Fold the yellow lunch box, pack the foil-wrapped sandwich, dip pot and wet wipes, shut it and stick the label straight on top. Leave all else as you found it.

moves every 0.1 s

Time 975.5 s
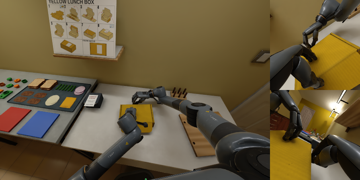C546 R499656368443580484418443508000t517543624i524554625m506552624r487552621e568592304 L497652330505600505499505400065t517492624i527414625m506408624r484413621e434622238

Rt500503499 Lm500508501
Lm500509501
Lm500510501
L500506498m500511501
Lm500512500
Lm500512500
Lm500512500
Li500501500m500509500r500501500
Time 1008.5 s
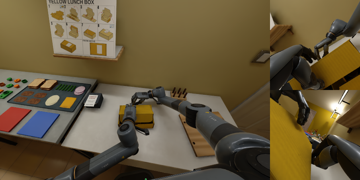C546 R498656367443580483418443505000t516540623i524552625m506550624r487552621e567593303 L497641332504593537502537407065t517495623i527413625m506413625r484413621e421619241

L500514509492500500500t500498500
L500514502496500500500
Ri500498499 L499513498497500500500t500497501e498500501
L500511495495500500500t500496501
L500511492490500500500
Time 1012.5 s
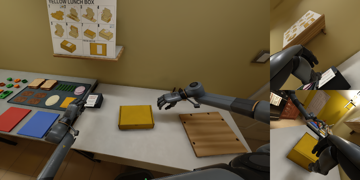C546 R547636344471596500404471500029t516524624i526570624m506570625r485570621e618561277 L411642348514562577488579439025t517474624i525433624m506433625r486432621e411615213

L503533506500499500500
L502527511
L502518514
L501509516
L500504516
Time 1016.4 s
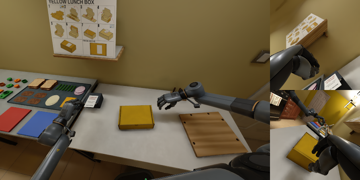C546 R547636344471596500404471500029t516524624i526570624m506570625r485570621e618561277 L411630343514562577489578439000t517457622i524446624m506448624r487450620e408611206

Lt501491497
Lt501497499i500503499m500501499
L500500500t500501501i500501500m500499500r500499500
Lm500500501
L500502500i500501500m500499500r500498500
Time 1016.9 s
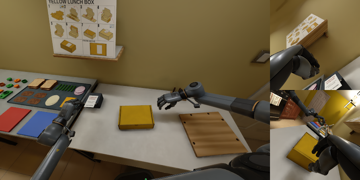C546 R547636344471596500404471500029t516524624i526570624m506570625r485570621e618561277 L411630343514562577489579439000t517459623i524446624m506448625r487449620e408611206

L500508501t500505500i500496500m500495500r499493501
L500513502t500512500i501490500m500489500r499489501
L500515503t500514500i501487500m500486500r499486500
L501514503500501500500r499489500
L501514502m500494500
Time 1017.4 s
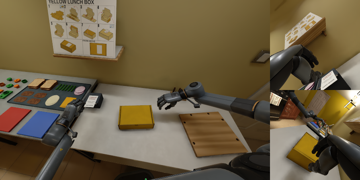C546 R547636344471596500404471500029t516524624i526570624m506570625r485570621e618561276 L411638345514562577488579439022t517472623i525434624m506434624r486433621e410613208

L500512501500501500500
L500506501
hold
hold
L500517502
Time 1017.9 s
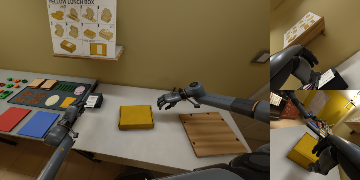C546 R547636344471596500404471500029t516524624i526570624m506570625r485570621e618561277 L412641345515562577488579440024t516473623i525433624m506432624r486432621e411614209

L499533505
L499534510
L500525514500501500500
L501516516
L501508517
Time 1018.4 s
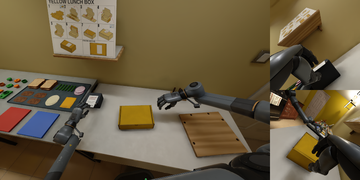C546 R547636344471596500404471500029t516524624i526570624m506570625r485570621e618561276 L412655352516561577487579440024t516473623i525433624m506432624r486432621e415617219

L501503516
L501501512
L500500506
L500500502
hold
hold
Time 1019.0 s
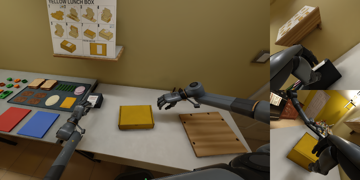C546 R547636344471596500404471500029t516524624i526570624m506570625r485570621e618561277 L412655357516562577487579440024t516473623i525433624m506432624r486432621e415618225

Lt500498500i500502500m500502500r500503500
Lt500496500i500504500m500504500r500505500
Lm500504500r500505500
Lt500497500i500504500m500504500r500505500
Lt500497500i500504500m500504500r500505500
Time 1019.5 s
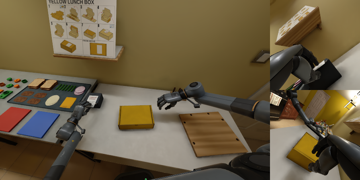C546 R547636344471596500404471500029t516524624i526570624m506570625r485570621e618561277 L412655356515562577487579440015t517469623i525438624m506437624r486438621e415618224

Li500504500m500504500r500505500
Lt500497500i500504500m500504500r500506500
Lt500497500i500504500m500504500r500506500
Li500505500m500504500r501506500
Lt500497500i500505500m500505500
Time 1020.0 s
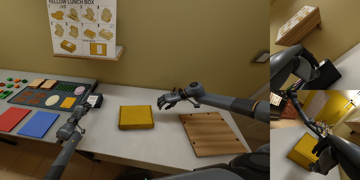C546 R547636344471596500404471500029t516524624i526570624m506570625r485570621e618561277 L412655356515562577487579440005t517465623i524444625m506443624r487447621e415618224

Lt500497500i500505500m500505500
Lt500496500i500501500m500499500
Lt500497500m500499499
Lt501495499i500504499m500503499r500502499
L500500500t501494498i499507498m500504499
L500500495
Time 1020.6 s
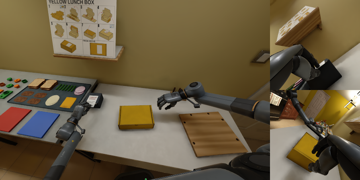C546 R547636344471596500404471500029t516524624i526570624m506570625r485570621e618561277 L412655356515561577487579440003t517465624i524446625m506445625r487449621e415618224

L499500488t501493498
L499497479
R500498498 L498492470m500504499
R499497497 L497480467m500504499
L497465474t501494498
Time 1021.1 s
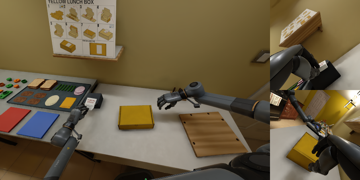C546 R547635344471596500404471500029t516524624i526570624m506570625r485570621e618561277 L411650346515562577487579440000t517462623i524448625m506447625r487450621e413616213

L499452486t501494498i500505498m500503499
R501502502 L501444494t501493498
L501462498t501492498i500506498
L501487499t501491497m500503498
R500499499 Lt501490497i499507498m500504498
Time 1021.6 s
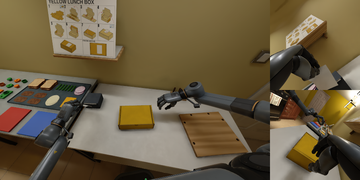C546 R547636344471596500404471500029t516524624i526570624m506570625r485570621e618561277 L411630341515562577487578439000t517461623i524449624m506447625r487450621e406610204

Lt501489496i499507497r500501500
Li499508497m500504498
Lt502489496
hold
L500500500r500501500
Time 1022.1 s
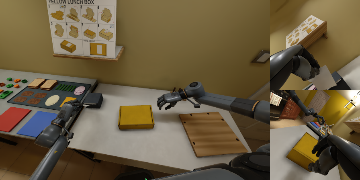C546 R547636344471596500404471500029t516524624i526570624m506570625r485570621e618561277 L411630342515562577487579440000t516461623i524449625m506447624r487451621e406610204

hold
hold
L527500500492499501500
L553499499483498503500
L563498498481498504500
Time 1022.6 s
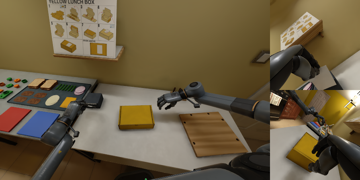C546 R547635344471596500404471500029t516524624i526570624m506570625r485570621e619561277 L422631341513571569487570430000t516461623i524449625m506447624r487452621e405609204

L564498498481498504500
L562499499481498503500e484498535
L561500498482498503500
L560501496
L560502495500499501500e536525514
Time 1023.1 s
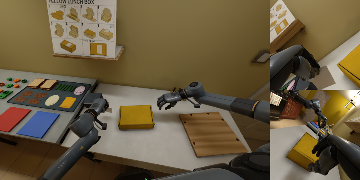C546 R547635344471596500404471500029t516524624i526570624m506570625r485570621e619561276 L457631339507589545486546412000t516461623i524449625m506447624r487452621e404612220

L557502494510499499500e549526493
L553501494518499497500e561522475
L547502494520499497500e564515468
L540504494518499498500e554508474
L536506495515500498500e528503490
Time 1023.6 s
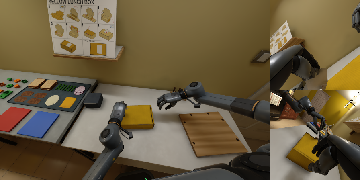C546 R547635344471596500404471500029t516524624i526570624m506570625r485570621e618561277 L484631338507572569491569428000t517459622i524452623m506449624r487452621e434622211

L537507496514500497500e500502511
L545507496519500497500r500501500
L550506495523500497500
L534503496516501497500
L512501499505501499500r500501500
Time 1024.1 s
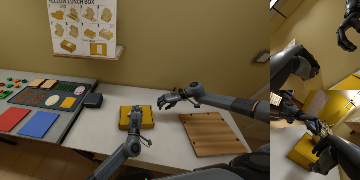C546 R547635344471596500404471500029t516524624i526570624m506570625r485570621e618561276 L507632336509546588495589454000t516459622i524450624m506449623r487452621e433623224

hold
hold
Lr500501500
hold
hold
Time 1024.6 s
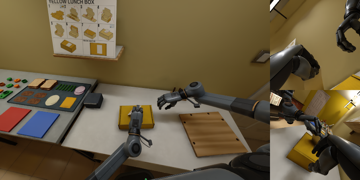C546 R547635344471596500404471500029t516524624i526570624m506570625r485570621e618561277 L507632336509546588495589455000t516459622i524450624m506449623r487454621e434623225

hold
L499500499
hold
hold
hold
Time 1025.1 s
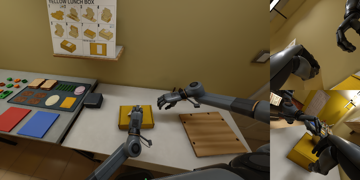C546 R547635344471596500404471500029t516524624i526570624m506570625r485570621e618561277 L507632336509546588495589454000t516459622i524450624m506449623r488454621e433623225

L497500494501508502500
L495501488502516504500
L492501486503520504500
L491500487504520503500
L492501488504520504500
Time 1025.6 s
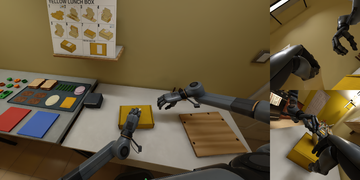C546 R547635344471596500404471500029t516524624i526570624m506570625r485570621e619561277 L505632330530543585478590462000t516458622i524450624m506449623r488454621e413617231

L492501489504519504500
L490501490504519503500
L488501490504520503500
L487501491504520503500
L487501492504520502500e478461537
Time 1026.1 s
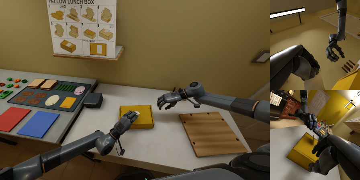C546 R547635344471596500404471500029t516524624i526570624m506570625r485570621e618561277 L500633323557539572462590481000t516458622i524450624m506449623r488454621e393599248

L487501493504519502500e485459540
L488500494505518502500e492458542
L492497498503512501500e497469531
L497493502501505500500e499484515
L502486505500502500500e499489508
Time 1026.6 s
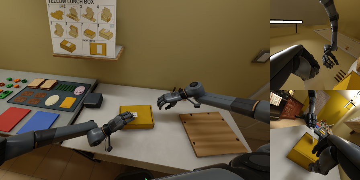C546 R547635344471596500404471500029t516524624i526570624m506570625r485570621e618561276 L495632321572537558457590497000t516458622i524450624m506449623r488454621e388582264

L503482508e499489507
L502488506e499492505
L501496503
hold
hold
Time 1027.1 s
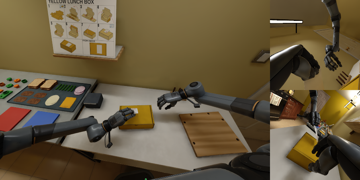C546 R547635344471596500404471500029t516524624i526570624m506570625r485570621e618561276 L496627323573537558457590497000t516458622i524450624m506449623r488454621e388578266

hold
hold
L501499499
hold
hold
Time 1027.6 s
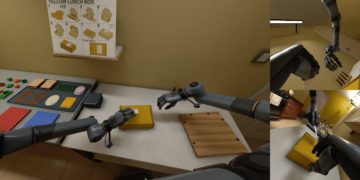C546 R547635344471596500404471500029t516524624i526570624m506570625r485570621e618561277 L497626323573537558457590497000t516458622i524450624m506449623r488454621e388578266

hold
L509501506
L517503512
L518505514
L515506512
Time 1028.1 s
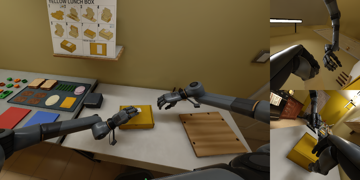C546 R547635344471596500404471500029t516524624i526570624m506570625r485570621e618561277 L502628327573537558457590497000t516458622i524450624m506449623r488454621e392581270

L512507510
L509509509
L506512508e512504510
L504513506e512502510
R500500500 L502508504e507501506
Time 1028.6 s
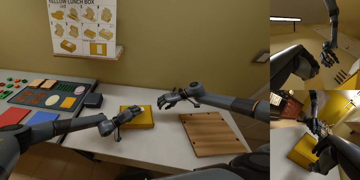C546 R547635344471596500404471500029t516524624i526570624m506570625r485570621e618561277 L507634332573537558457590497000t516458622i524450624m506449623r488454621e399585275

hold
hold
L500499499
R498500500 L500500499
R490503503500500499500 L501504499
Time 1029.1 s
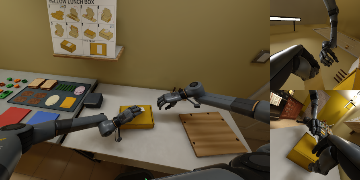C546 R547635344471596500404471500029t516524624i526570624m506570625r485570621e618561277 L507634332573537558457590497000t516458622i524450624m506449623r488454621e399585276

R480506506500500497500 L502509497
R475507508500500496500 L501513493
R474507507500500496500 L500515490
R474507506500500497500 L500516490
R475507506500500497500 L500516491
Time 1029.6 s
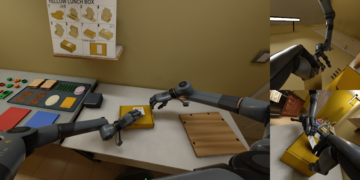C546 R534639348477597500403477500029t516524624i526570624m506570625r485570621e613566284 L508641328573537558457590497000t516458622i524450624m506449623r488454621e402589274

R476507507500500496500 L500517492
R477506507501500497500 L501515494
R486503504 L500510497
R496501501500500499500
R500500499 L500500499
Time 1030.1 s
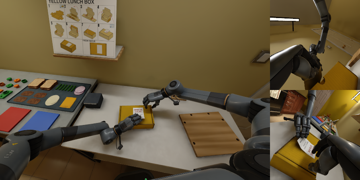C546 R525642350481598500402481500029t516524624i526570624m506570625r485570621e608568290 L508647326573537558457590497000t516458622i524450624m506449623r488454621e404592273

hold
R496500500
R475505501500500498500
R453510502500500495500
R451511502500500494500
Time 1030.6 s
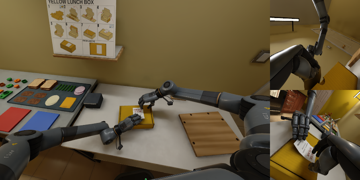C546 R515644351485599499401485500029t516524624i526570624m506570625r485570621e602570296 L508647326573537558457590497000t516459622i524450624m506449623r488454621e403592273

R462511501501500494500
R481510500501500495500
R494510499500500496500
R499510499500500496500
R499510500501500496500
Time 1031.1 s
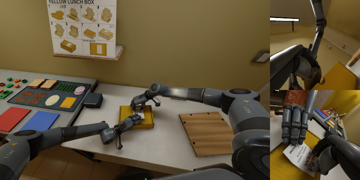C546 R504650351494600500400494500030t517524624i526570624m506570625r485570621e593571304 L508647326573537558457590497000t516459622i524450624m506449623r488454621e403592273

R500507500500500497500
hold
hold
Rt499500499
Lt502493498i500505498m500502500
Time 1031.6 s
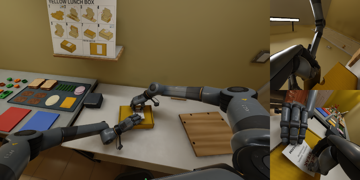C546 R504650351498600500400498500030t517524624i526570624m506570625r485570621e592570305 L508647326573537558457590497000t516459622i524450624m506449623r488454621e404592274

R501506499 Lt501498499i500502499m500501500
R501506499 Lt500501500i500499500m500499500r500499500
Rt500499500 Lt500501500i500499500m500498500r500498500
Rt500504500i500498500m500499500 L500500501t500502500i500498500m500497500r500497500
Rt500508499i500496499m500498499 Lt500502500i500498500m500497500r500497500
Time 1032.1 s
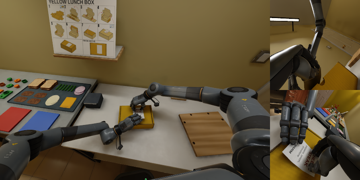C546 R504651351497600500400497500030t517523623i526570624m506570624r485570621e592570305 L508647326573537558457590497000t515460622i524449624m506448624r487452620e404592274

R501506499t501510498i500495499m500497499 Lt501507500i501491501m500493500r499493500
Rt500509499 Lt501510501i501491500m500492500r499486501
Rt500498501i500504501m500502501 Lt501511501i501492500m500494501r499489500
Rt499494502 L499501499t501509501m500497501r499493500
Rt499492502 L499501496t500507501m500498501
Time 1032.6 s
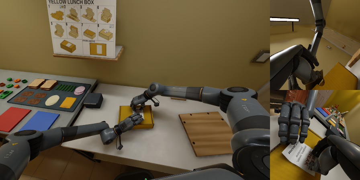C546 R504651351497600500400497500024t517528623i526569624m506569624r485570621e592570305 L508647326573537558457590497017t518472623i525438625m506439624r486439621e404592274

Ri500501500m500502501 L499501493
Rt499492502 L499501489
L499501485t500499500
Rt498492501 L499501484t500495500
Rt498492501 L499499483t500493500
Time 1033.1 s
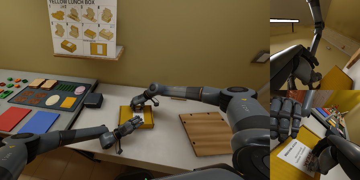C546 R504650351497600500400497500028t517525624i526570624m506570625r485570621e592570305 L508648320573537558457590497020t517475624i525438625m506438625r486438621e402593271

R503507500 L497496482
Rt498492501 L493492481500499500500
L489488479500496500500
Rm500500499 L482485479500490500500
L474482480500485499500
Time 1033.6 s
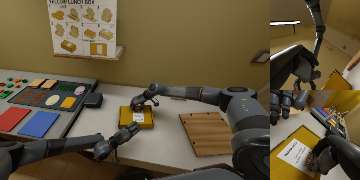C546 R504650351497600500400497500029t517525624i526570624m506570625r485570621e592570305 L502642308568537563457590493015t517469624i525438625m506438625r486438621e393591262

Rt498491501 L465478480500482499500
L463477483501482500500
L476485490501489500500
Rt497490500
L500500503
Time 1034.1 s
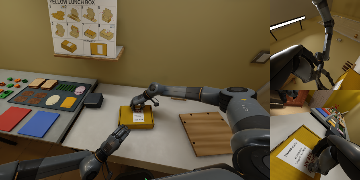C546 R504650351497600500400497500029t517524624i526570624m506570624r485570621e592570306 L488633301551537578460590484015t517469624i525438625m506438625r486438621e383586247

hold
Rm500500501
hold
hold
L501501502
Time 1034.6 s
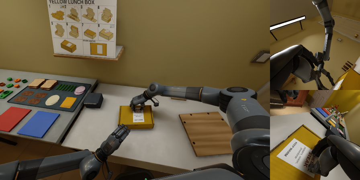C546 R504651351497600500400497500031t516522623i526570624m506570625r485570621e592570305 L488633301552536577460590484015t517469624i525438625m506438625r486438621e383586247

Rt498492502
hold
hold
Rt499492501
R504502499500500502500
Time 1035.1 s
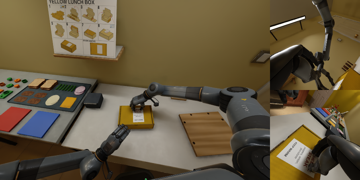C546 R504650351497600500400497500031t516522624i526570624m506570625r485570621e592570305 L488634302552536577460590484015t517469624i525438625m506438625r486438621e383587247

R503492497500500506500t499493501
R502487491500500508500
R501490484t501504499
R500497479t501507499
R500502478500500499500
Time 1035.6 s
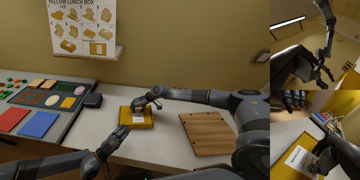C546 R504647343490600500400490500033t516521624i526570624m506570625r485570621e598569301 L488634302552537577460590484015t517469624i525438625m506438625r486438621e383586247

R500507484500500497500
R500513493500500495500
R499513498499500495500
Rt500501500
R500498500500500501500
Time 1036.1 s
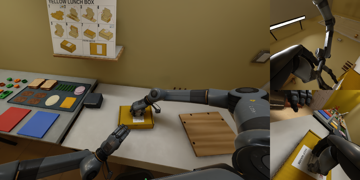C546 R504651340496600500400496500032t517522624i526570624m506570625r485570621e597568302 L488634302552537577460590484015t517469624i525438625m506438625r486438621e383586246

R501490500500500505500
R502486496500500506500
R502490487500500505500
R501498481500500502500
R500503480500500499500
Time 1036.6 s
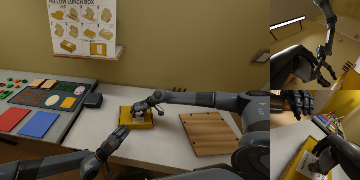C546 R505647334490599500401490500030t517523624i526570624m506570625r485570621e602567298 L488634302552537577460590484015t517469624i525438625m506438625r486438621e383587246

R499508485500500496500
R499514494500500494500
R499513499500500495500
hold
R501497500500500501500
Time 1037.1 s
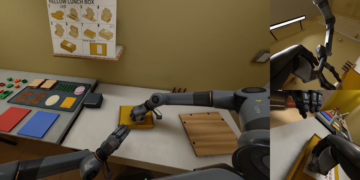C546 R505651331497600500400497500030t517523624i526570624m506570625r485570621e600566300 L488634302552537577460590484015t517469624i525438625m506438625r486438621e383586246

R502488500500500506500
R502481501500500510500
R503478500500500511500
R509478502500500510500
R518478505500500511500
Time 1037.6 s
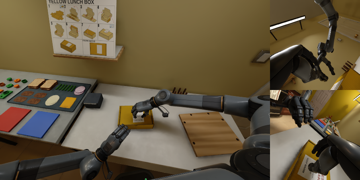C546 R507640332479598500402479500030t517524624i526570624m506570625r485570621e607567292 L488634301552537577460590484015t517469624i525438625m506438625r486438621e383586246

R530478508500500512500
R542479511500500512500
R553479514500500512500
R561479517500500511500
R550483514500500509500
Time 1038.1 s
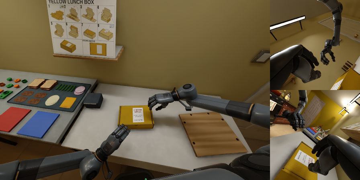C546 R533628339459591501409459500030t517524624i526570624m506570625r485570621e618564276 L488634301552537577460590484015t517469624i525438625m506438625r486438621e383586246

R524492507
R505499502
hold
R500500500
hold
